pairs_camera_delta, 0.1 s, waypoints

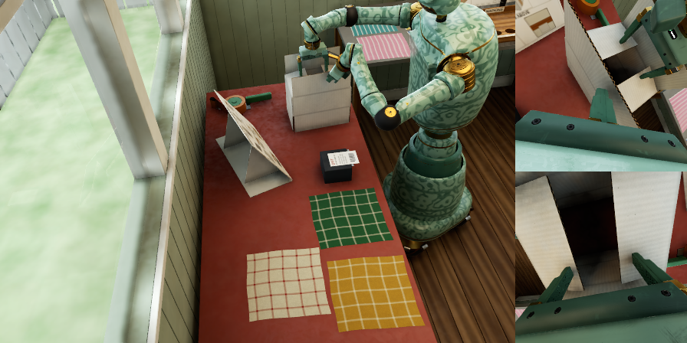R 252 -456 2050, 12 71 69, -98 21 -4, 108. L 301 -388 1900, -28 26 92, 53 -76 38, 0. Base. Camera 1353, -11 -71 -70

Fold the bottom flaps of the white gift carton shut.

R: position x=+3 y=+4 z=+7 | L: position x=-1 y=-1 z=+0 rotation rx=-0.5 ry=+0.4 rz=-0.5 | base forward=+0 left=+0 turn_left=+0.0
